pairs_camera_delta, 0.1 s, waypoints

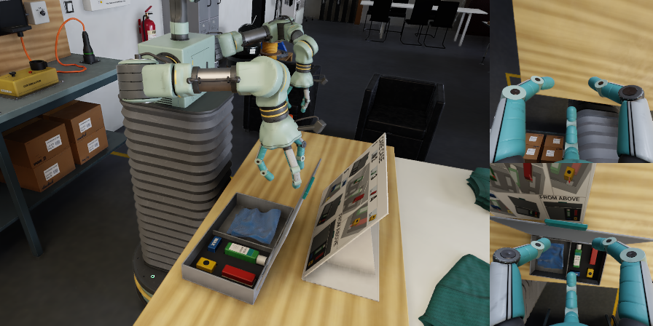R 103 26 828, 24 85 47, -69 50 -53, 73, tips 0 -44 147, 38 22 147, -39 22 147. L 227 -242 1475, -4 86 51, 37 48 -79, 60, tips 0 38 147, 33 -19 146, -33 -19 146. Base. Camera 737, 4 -86 -51

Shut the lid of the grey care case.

R: position x=+48 y=+9 z=+2 rotation rx=-3.8 ry=+6.5 rz=+1.5 grip=-1 thumb thumb_x=+0 thumb_y=+0 thumb_z=+0 index index_x=+0 index_y=+0 index_z=+0 middle middle_x=-1 middle_y=+1 middle_z=-1 | L: position x=+0 y=+0 z=+0 rotation rx=-0.1 ry=+0.0 rz=+0.1 grip=+1 index index_x=+0 index_y=+0 index_z=+0 middle middle_x=+0 middle_y=+0 middle_z=+0 | base forward=+0 left=+0 turn_left=+0.0
